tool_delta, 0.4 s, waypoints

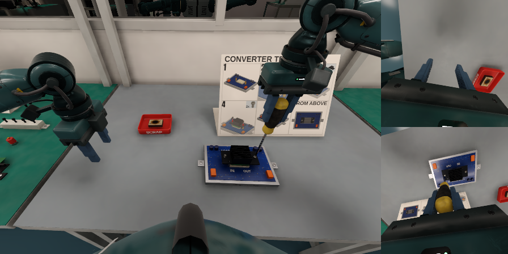R 203 235 292, 1 100 0, -100 1 0, 29. L -245 328 269, 0 100 0, 4 0 100, 56. Base. Head 0 43. Camera 1249, 0 68 73, 100 0 0

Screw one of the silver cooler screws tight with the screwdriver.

R500500510500500503471 L500500500 B500500500
